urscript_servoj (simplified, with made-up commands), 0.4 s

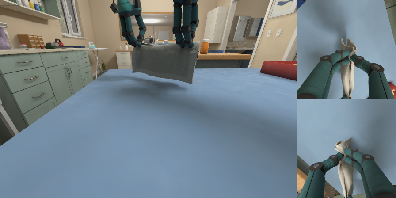R joints 143 52 -106 95 -75 78 106, 556 -108 140, 18 -16 -97, -76 61 -24, 1, tips 0 -17 145, 12 1 146, -12 1 145. L joints 124 39 -79 58 -82 82 7, 674 45 139, 18 -14 -97, 76 -61 23, 0, tips 0 17 144, 12 1 145, -12 1 144. Torso joints 373. Base. Head 0 24. Camera 186 0 130, 91 0 -41, 0 -100 0
right: servoj([2.5030, 0.9076, -1.8487, 1.6592, -1.3127, 1.3690, 1.8447])
right: rq_move(253)
right: set_thumb([0.000, -0.017, 0.145])
right: set_index([0.012, 0.001, 0.146])
right: set_middle([-0.012, 0.001, 0.145])
left: servoj([2.1653, 0.6870, -1.3720, 1.0122, -1.4362, 1.4267, 0.1306])
left: rq_move(255)
left: set_thumb([0.000, 0.017, 0.144])
left: set_index([0.012, 0.001, 0.145])
left: set_middle([-0.012, 0.001, 0.144])
set_torso([0.373])
set_base([0.000, 0.000, 0.0000])
set_head([0.0002, 0.4195])

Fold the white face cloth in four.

right: servoj([2.5020, 0.9066, -1.8513, 1.6769, -1.3256, 1.3583, 1.8654])
right: rq_move(255)
right: set_thumb([0.000, 0.003, 0.136])
right: set_index([0.012, -0.014, 0.138])
right: set_middle([-0.012, -0.013, 0.138])
left: servoj([2.1576, 0.7076, -1.3743, 1.0573, -1.4456, 1.4116, 0.1533])
left: set_thumb([0.000, -0.001, 0.136])
left: set_index([0.012, 0.014, 0.138])
left: set_middle([-0.012, 0.012, 0.138])
set_head([-0.0013, 0.4177])
